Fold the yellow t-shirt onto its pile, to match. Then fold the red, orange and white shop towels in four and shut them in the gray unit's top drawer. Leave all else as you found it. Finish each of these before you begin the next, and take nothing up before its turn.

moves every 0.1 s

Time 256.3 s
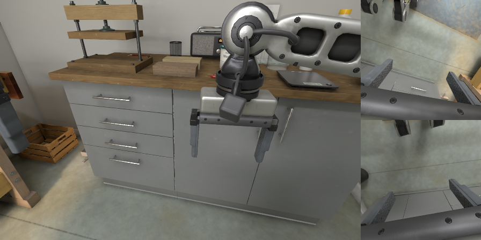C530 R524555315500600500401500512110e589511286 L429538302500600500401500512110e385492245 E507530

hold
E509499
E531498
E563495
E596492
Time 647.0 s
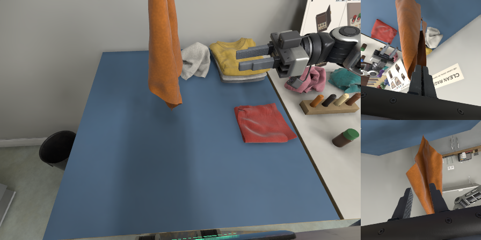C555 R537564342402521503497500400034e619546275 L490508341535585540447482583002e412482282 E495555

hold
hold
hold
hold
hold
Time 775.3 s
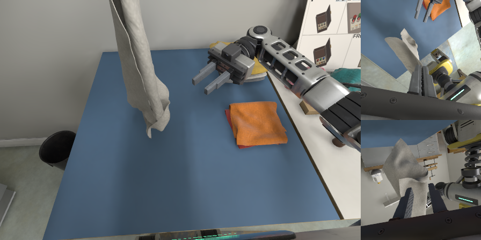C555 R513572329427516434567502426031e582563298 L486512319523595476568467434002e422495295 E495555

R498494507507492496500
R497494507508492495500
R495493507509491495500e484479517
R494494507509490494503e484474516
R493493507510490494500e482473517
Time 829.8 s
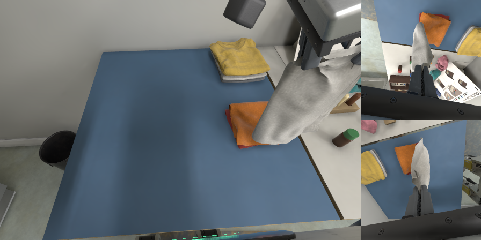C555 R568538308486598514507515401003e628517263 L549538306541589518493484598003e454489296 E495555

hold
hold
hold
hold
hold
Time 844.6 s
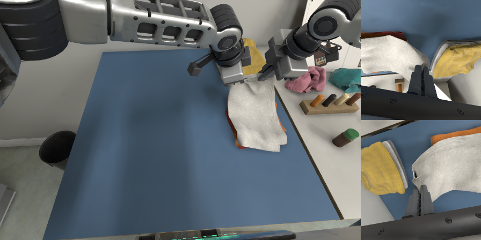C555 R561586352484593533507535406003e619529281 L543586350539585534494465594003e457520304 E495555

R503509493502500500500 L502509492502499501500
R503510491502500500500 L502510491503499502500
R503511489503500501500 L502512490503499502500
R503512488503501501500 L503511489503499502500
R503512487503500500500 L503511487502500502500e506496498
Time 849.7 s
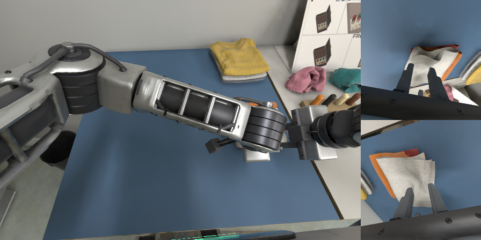C555 R567601310479590538506540409030e631525247 L548601310528587541494460591030e463541301 E495555

R502481495489498503500 L491481495489500500500
R503481499490498503500 L482481499493499502500e482487506
R504484503491499503500 L473483502497499503500e479485506
R505486504492500502500 L468484503499499504500
R505486504493500502503 L467485504499498504503
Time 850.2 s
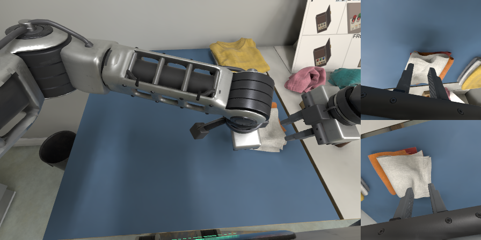C555 R569592310474594522507524403030e631524246 L537592309525592531494469595030e453535304 E495555

R503489503495500502500 L469488504499499504500
R502492503497500501500 L472492505
R502493503 L472494506498499502500
R502493504499500501500 L472495506
R502493503498500501500 L473494506498499501500
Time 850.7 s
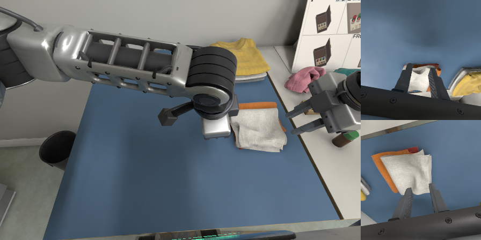C555 R570587312472595516507519402033e631524247 L521587312520593529493471596033e439532304 E495555

R502494503 L475495506498500502500
R501496502499500500500 L484497504
L494499501
hold
hold
hold
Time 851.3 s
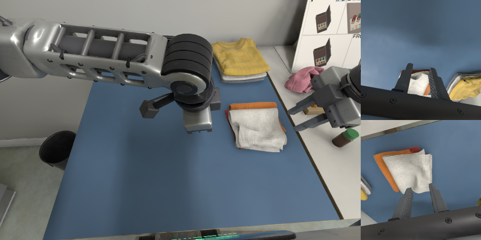C555 R571586312471595515507517402033e631524248 L514585313519594528494473596033e432530303 E495555

B496500500
B489500500
B480500500
B472500500
B464500500
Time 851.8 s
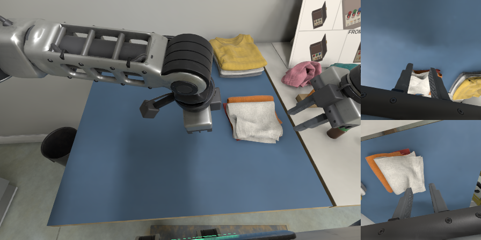C555 R571586312472595514507517402033e631524250 L514585313519594528494473596033e432530305 E495555

L500500499 B457500501
B451500501
B446500500
B440500500
B436500500
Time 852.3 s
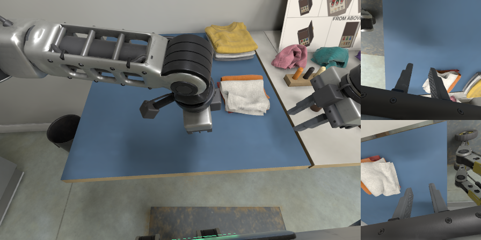C555 R571586312471595514507517402033e631524251 L514586313519594528494473596033e432530307 E495555

B432500501
B430500501
B428500501
B428500500
B428500500
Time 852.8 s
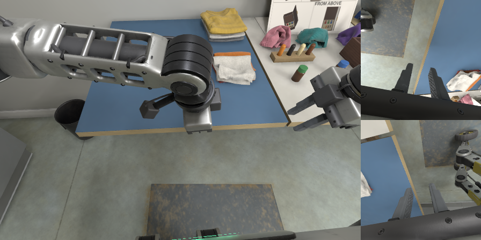C555 R571586312471595515507517402033e631524252 L514585313519594528494473596033e432530307 E495555

B429500500
B431500501
B434500501
B438500501
B443500500
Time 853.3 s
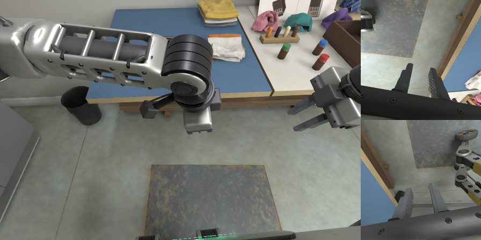C555 R571586312471595515507517402033e631524251 L514585313518594528494473596033e432530307 E495555

B449500500
B455500500
B461500500
B468500500
B476500500
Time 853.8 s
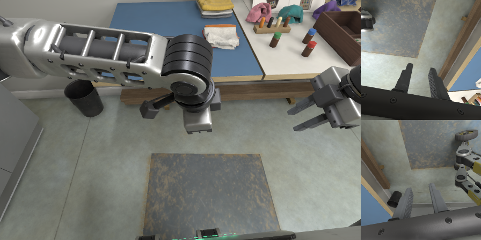C554 R571586312471595515507517402033e631524250 L514585313518594528494473596033e432530305 E495555

B484500501
B492500501
B498500502
B499500507
B496500514
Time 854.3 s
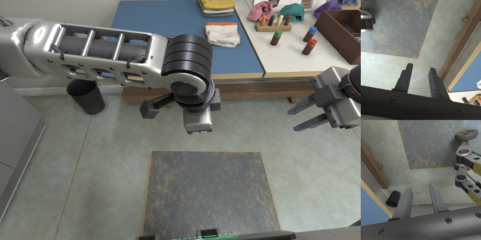C555 R571586312471595515507517402033e631524247 L514586313518594528494473596033e433530304 E495555

B492500522
R499499499 B490500529
B488499535
R499500501500499500500 L499500500 B487499541
B485499547
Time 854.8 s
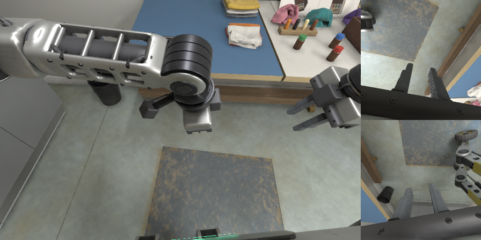C555 R571586313471595514507517402033e631524247 L514585313518594528494473596033e433530305 E495555

B483499553
B481499559
L500500500 B479499564
L500500500500499500500 B478499568
B477499572
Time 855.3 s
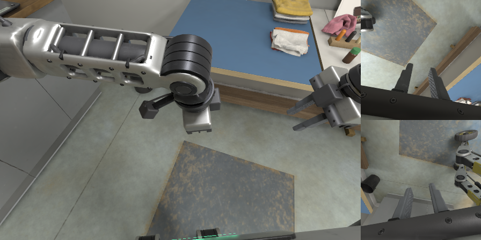C555 R571586313471595514508517402033e631524246 L514585313518594528493473596033e434530307 E495555

L500500500 B476498576
R499500500 B475498579
B474498582
B473498584
R500500500 B473498585
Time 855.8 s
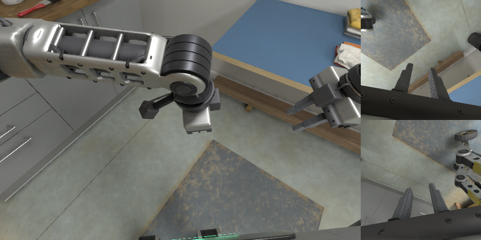C555 R570586313471595514508517402033e632524246 L514585313518594528493473596033e435530307 E495555

L500500500 B473498586
B473498586
B472498586
B472498585
B473498584
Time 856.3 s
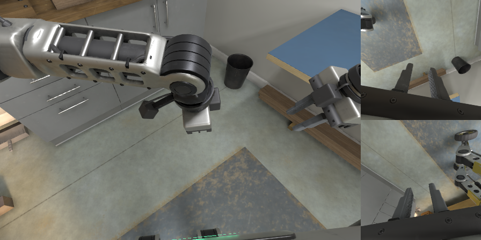C555 R570586313471595514508517402033e632524246 L514585313518594528493473596033e434531307 E495555

B474498582
B475498579
B476498576
B477498573
B478498569
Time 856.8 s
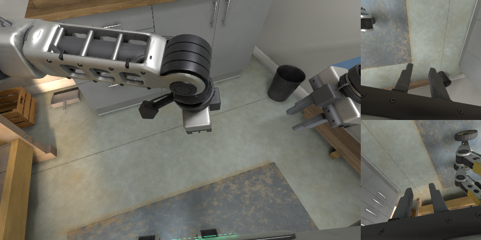C555 R570586313471595514508517402033e631524247 L514586313518594528493473596033e434531306 E495555

B480499564
B481499558
R501500500 B483499553
B485499548
L501500500 B487500542
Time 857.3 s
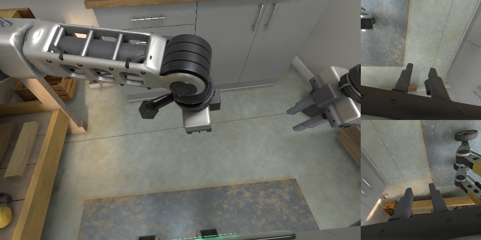C555 R571586313471595514508517402033e631524247 L514585313518594528493473596033e433531305 E495555

B489500535
B491500529
B493500522
B495500515
R501500499 L501500500500501500500 B497500508
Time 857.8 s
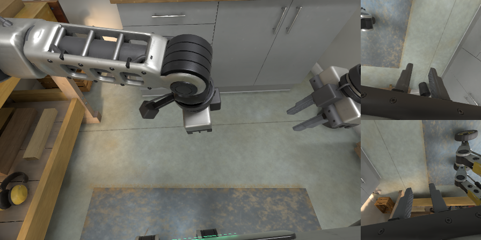C555 R571586313471595514508517402033e631524248 L514585313518594528493473596033e432531304 E495555

hold
hold
hold
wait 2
E502492
E508469
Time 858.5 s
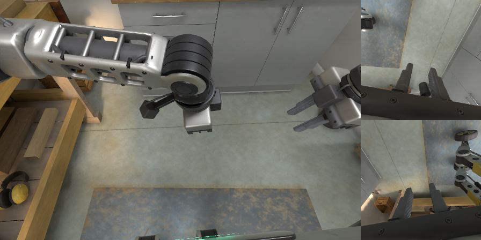C554 R571586312471595514507517402033e631524248 L514586313519594528494473596033e432531303 E495555

E515442
E519424
E518430
E512454
hold
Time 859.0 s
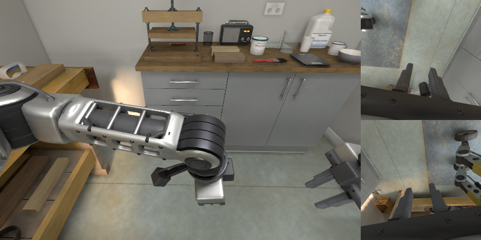C536 R577592301473595517499517401033e632530232 L521592307521594526502473596033e438537304 E500537

hold
hold
hold
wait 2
B501500500
B505500500
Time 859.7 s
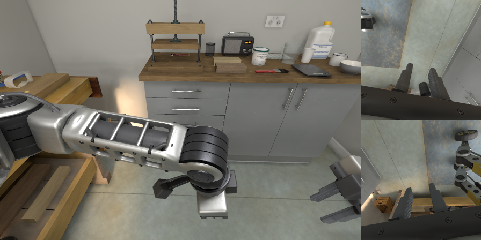C535 R578593300473595517498517402033e632531231 L522592307521594526503473596033e439537304 E500535

B513500499
B522500499
B531500499
B539500499
B546500499
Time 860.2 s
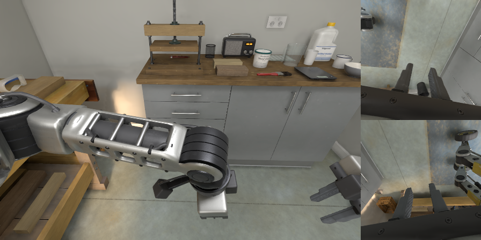C535 R578592300473595517498517402033e632531229 L522592307521594526503473596033e439537302 E500535

B551500498
B557500498
B562500498
B566500498
B569500498
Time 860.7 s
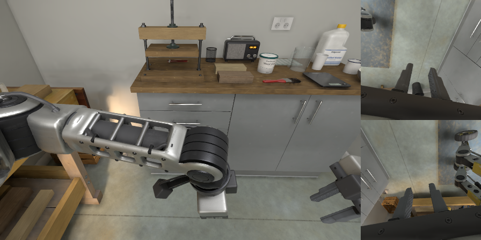C535 R578593300473595517498517401033e632531227 L522592307521594526503473596033e439537301 E500535

B571500498
B572500498
B572499498
B571499498
B569500498
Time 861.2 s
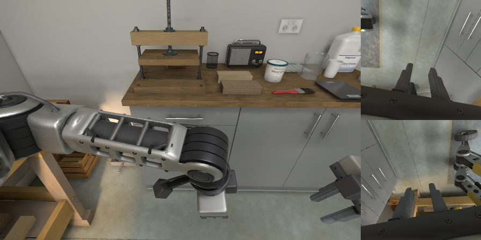C535 R578593300473595517498517401033e632531227 L522592307521594526503473596033e439537301 E500535

B565500497
B561500498
B557500498
B551500498
B544500498
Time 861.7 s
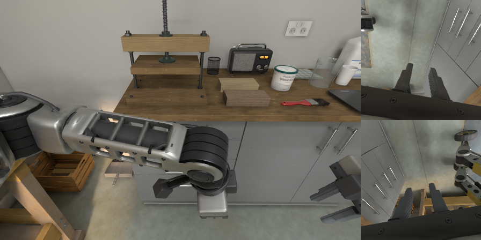C535 R578593300473595517498517401033e632531228 L522593307521594526503473596033e439537302 E500535

B537500499
B530500500
B522500500
B513500499
hold
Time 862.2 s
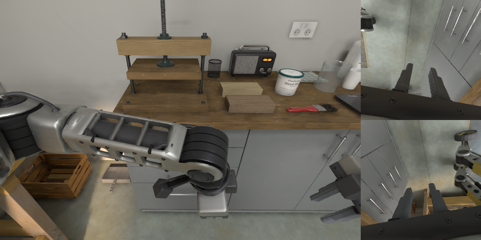C535 R578593300473595517498517401033e632531231 L522592307521594526503473596033e439537304 E500535

hold
hold
hold
hold
R500501500 L500501500
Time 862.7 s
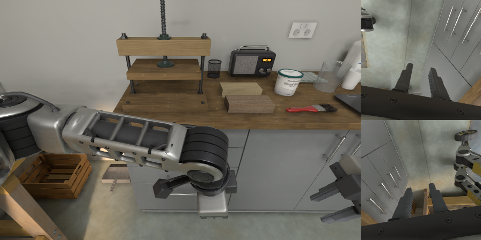C535 R578593300473595517498517401033e632531231 L522592307521594526503473596033e439537304 E500535

R500505500e500505500 L500505500e500505500
R500512500e500512500 L500512500e500512500
R500520500e500519500 L500520500e500519500
R500525500e500522501 L500525500e500524500
R500526500e500523501 L500526500e500525500
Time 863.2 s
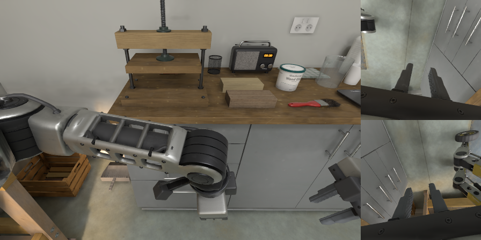C535 R578594300473595517498517401033e632530231 L522594307521594526503473596033e439537304 E500535

R500524500e500522500 L500524500e500523500
R500522500e500522500 L500522500e500522500
R500521500e500522500 L500521500e500522500
R500522500e500522500 L500522500e500522500
R500521500e500522500 L500521500e500521500
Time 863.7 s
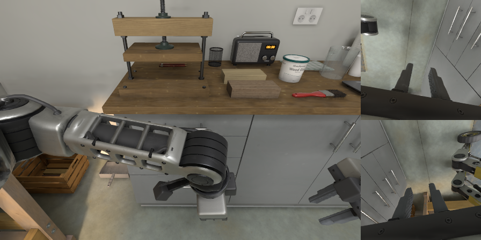C535 R578594300473595517498517401033e632530231 L522594307521594526503473596033e439537304 E500535

R500517500e500521499 L500517500e500519500
R500509500e500515499 L500509500e500512500
hold
hold
hold
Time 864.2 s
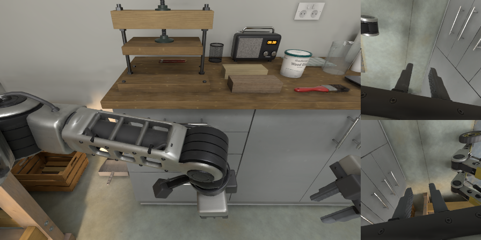C535 R578593300473595517498517401033e632531231 L522592307521594526503473596033e439537304 E500535

L500501500
hold
R500500500 L500500501
R500499500 L499500503501500500500
R501498500 L496501507503500500500
R501497499 L494501511505500500503
R501495499 L492501515506500500500
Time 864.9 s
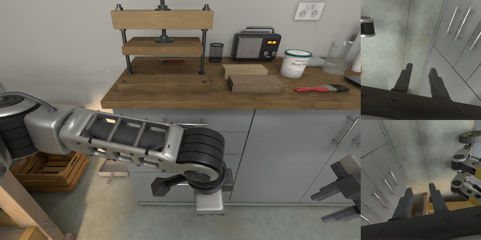C535 R578592300473595517498517401033e632531231 L520593309521593530503469595036e437537304 E500535

R501494499 L490501520508500499500
R501493499 L487502525510500499500
R501492499 L485502528511500499500
R501491498 L485502530512500499500
R501492498 L486502531513500500500
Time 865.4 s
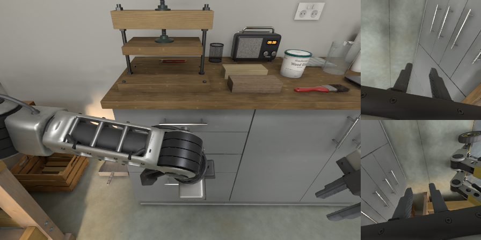C535 R579588299473595517498517402033e632530229 L513593323523586546502452588036e430537303 E500535

R501492498 L486503532513500500500
R501492498 L486503532512500499503
R501492498 L486503532512499499500e487503496
R501493498 L487502532513499499500e490501497
R501493498 L487502532512500500500
